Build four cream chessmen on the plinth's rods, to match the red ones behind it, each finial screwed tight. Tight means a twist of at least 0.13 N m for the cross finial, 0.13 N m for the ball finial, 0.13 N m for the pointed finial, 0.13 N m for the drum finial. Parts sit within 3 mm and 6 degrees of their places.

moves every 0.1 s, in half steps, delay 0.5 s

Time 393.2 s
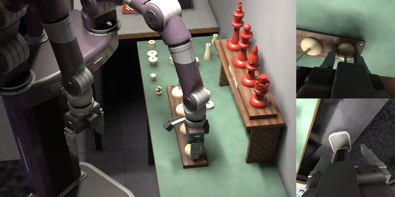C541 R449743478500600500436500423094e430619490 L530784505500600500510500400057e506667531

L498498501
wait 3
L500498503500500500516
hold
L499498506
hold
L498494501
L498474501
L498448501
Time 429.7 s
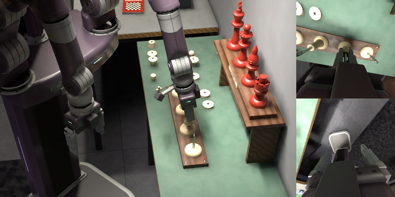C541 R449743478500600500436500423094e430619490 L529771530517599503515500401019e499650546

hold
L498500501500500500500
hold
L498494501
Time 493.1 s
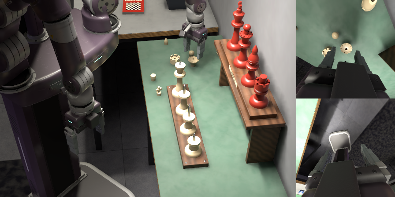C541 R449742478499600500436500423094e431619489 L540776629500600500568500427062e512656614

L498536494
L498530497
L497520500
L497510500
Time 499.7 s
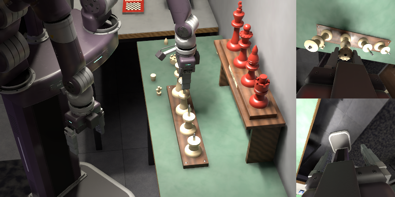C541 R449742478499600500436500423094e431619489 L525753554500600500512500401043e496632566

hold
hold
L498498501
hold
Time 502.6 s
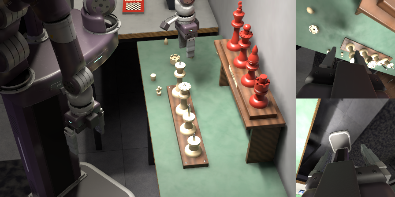C541 R449742478500600500436500423094e431619489 L531748597506600497534495406058e496629592

L577534590507516492500
L575538586507518492500
L571542582507518492500
L559542570507516492500
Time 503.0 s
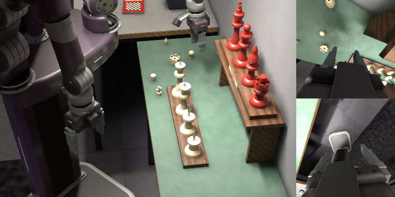C541 R449742478500600500436500423094e431619489 L545757618510600498531495405055e505641605

L540538548506512495500
L520526525505506496500
L506512511
hold
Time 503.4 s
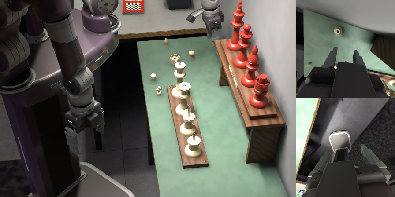C541 R449742479500600500436500423094e431619489 L562765636514599500519497402052e514656615

L497498500
hold
L499506498
L496526495
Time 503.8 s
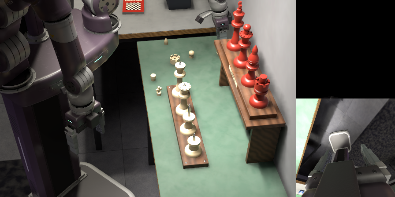C541 R449742479499600500436500423094e431619489 L572774647516599501510499401052e518669621

L495544494
L494556495
L496552498
L497534500
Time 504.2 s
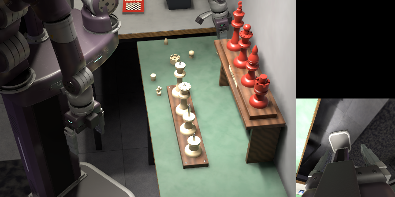C541 R449742478499600500436500423094e431619489 L572774647517599502510500401052e518670621

L497516500
L497504500
hold
L497498500500500500476
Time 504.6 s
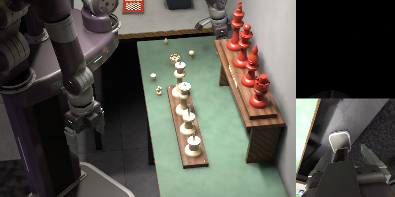C541 R449742478499600500436500423094e431619489 L572783646517599502510500401052e519677621

hold
hold
hold
hold
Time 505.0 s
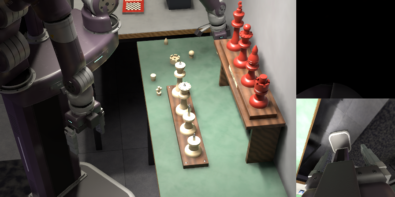C541 R449742478499600500436500423094e431619489 L572788646517599502510500401052e519681621

L499496498499500498494
hold
hold
L498474501
L497444500
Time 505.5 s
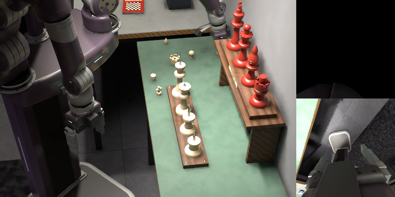C541 R449742478499600500436500423094e431619489 L571788646517599502510500401033e519682621

L494408495
L487388487
L479382473500498503500
L467394457500492503500
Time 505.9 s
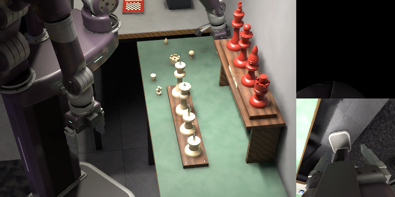C541 R449742478499600500436500423094e431619489 L572787646518598501510499401033e519680621

L455412439498486504500
L443428420498482504500
L432452406498484504500
L425468396496484505500
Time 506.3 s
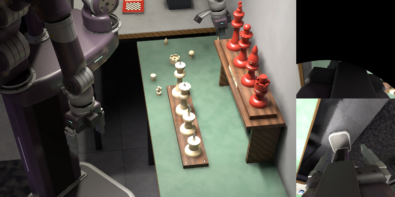C541 R449742478499600500436500423094e431619489 L570768645518598502511500401033e517665619

L422480393495486504500
L423486390497488502500
L425488386e454464437
L431486384500498503500e454470437
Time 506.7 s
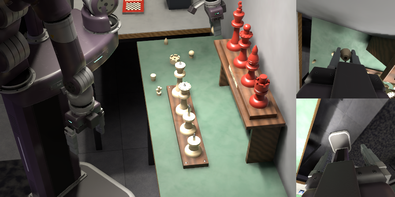C541 R449742478499600500436500423094e431619489 L560751631517598504521500402033e509644610

L439486378500502503500e455476436
L448486374498508501500e464478437
L458486371496512501500e475482441
Re503498498 L469486365496516501500e486482440
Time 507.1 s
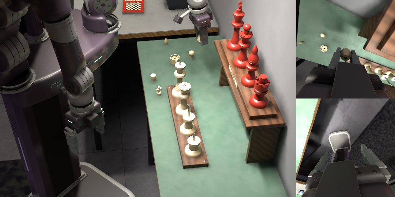C541 R449742478499600500436500423094e431619489 L544747608515599505531500405033e499632597

L482486365497516500500e490492442
L489488362497516500500e493500439
L494494365497512500500
L500502369497508500500
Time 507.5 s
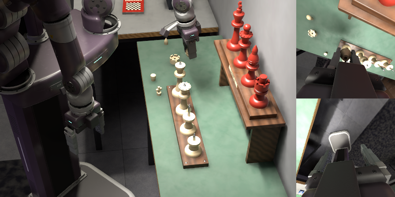C541 R449742478499600500436500423094e431619490 L532744582515599506528501404033e489627583

L501520383496504498500
L501538406
L500546442
L499544473497502500500
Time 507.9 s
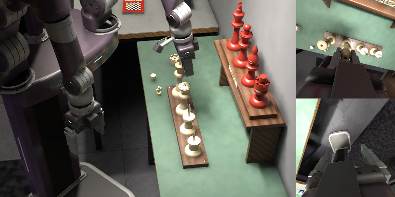C541 R449743478499600500436500423094e431619489 L528741554516599505517502402033e486625570

L497526492
L497508500
hold
hold
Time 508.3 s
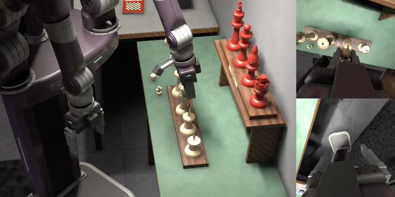C541 R449743478499600500436500423094e431619489 L529747531517598504515501401033e488632557

hold
hold
hold
L501498502
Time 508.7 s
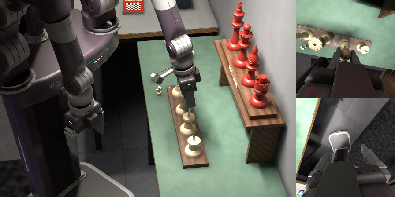C541 R449742478499600500436500423094e431619490 L528752530517598503514500401033e490636553

hold
L498498501
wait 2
L498500501
L498504501
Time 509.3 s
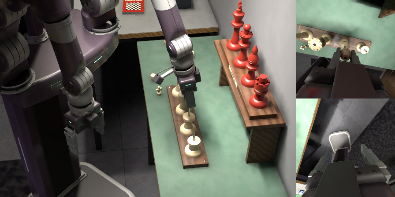C541 R449743478499600500436500423094e431619489 L529752529517598503514500401033e491636553

L498508501
L498508501
L498508501
L498508501
L498508501
L498510501
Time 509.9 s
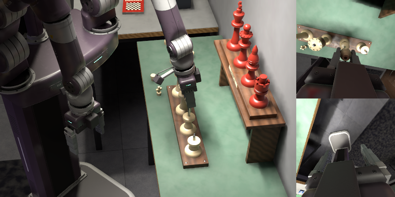C541 R449743478499600500436500423094e431619489 L529752529517598503514500401033e491637553

L498506501
L498502501
hold
hold
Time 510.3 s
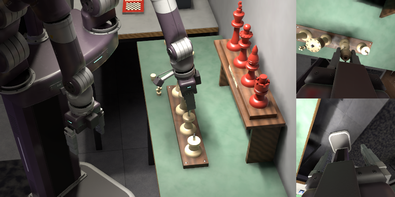C541 R449743478499600500436500423094e431619489 L529754529517598503514500401033e492638552

L500512500
L500528500
L500534500
L500532500499500498500
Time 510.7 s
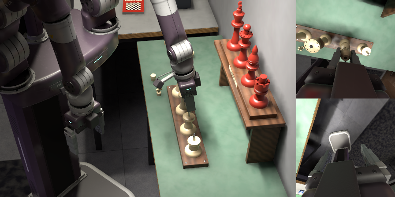C541 R449742478499600500436500423094e431619489 L529756530517598503514500401033e492640552

L500522500
L500514500
hold
hold
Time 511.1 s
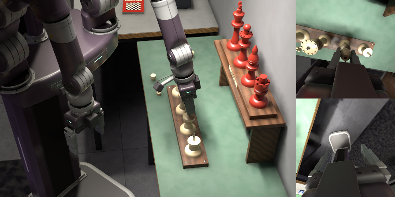C541 R449742478500600500436500423094e431619489 L529760530517599503515500401033e493642551

hold
L500498500500500500516
hold
hold
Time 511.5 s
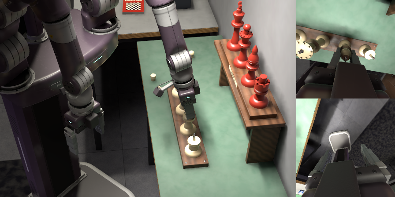C541 R449742478500600500436500423094e431619489 L529765530517598503514500401033e494646550

hold
L495484504
L496462505
L496436511500498500500
L497414522500494500500
